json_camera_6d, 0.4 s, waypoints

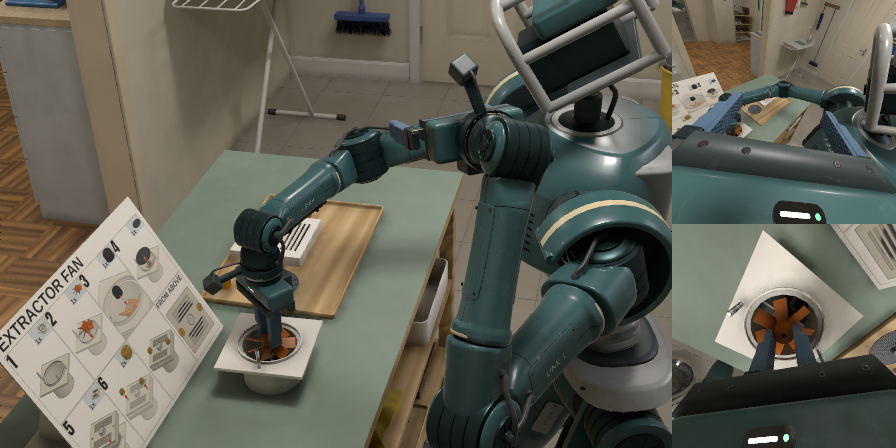R -111 186 1606, 5 84 53, -57 -41 71, 25. L 132 -128 1193, -27 -25 93, 96 -19 22, 110. Base. Camera 1091, -5 -85 -53
{"right": {"position": [-0.111, 0.186, 1.606], "rotation": [-0.819, 0.342, -0.461, -0.571, -0.412, 0.710], "gripper": 0.025}, "left": {"position": [0.132, -0.128, 1.193], "rotation": [-0.125, -0.950, -0.287, 0.956, -0.193, 0.221], "gripper": 0.110}, "base": [0.000, 0.000, 0.000]}

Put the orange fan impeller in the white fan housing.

{"right": {"position": [-0.110, 0.211, 1.622], "rotation": [-0.819, 0.342, -0.460, -0.571, -0.413, 0.710], "gripper": 0.000}, "left": {"position": [0.132, -0.128, 1.193], "rotation": [-0.125, -0.950, -0.287, 0.956, -0.193, 0.221], "gripper": 0.110}, "base": [0.000, 0.000, 0.000]}
